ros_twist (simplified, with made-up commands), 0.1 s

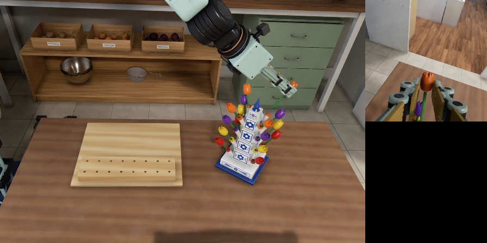R 1173 -248 336, 76 12 -64, 19 -98 4, 23. Base. Camera 792 -1002 870, 8 74 -66, 100 -6 5

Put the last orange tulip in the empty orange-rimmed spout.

twist: {linear: {x: -0.021, y: 0.004, z: -0.087}, angular: {x: 0.08, y: 0.04, z: -0.03}}
gripper: {position: 0.017}
cmd_vel: {linear: {x: 0.000, y: 0.000}, angular: {z: 0.00}}
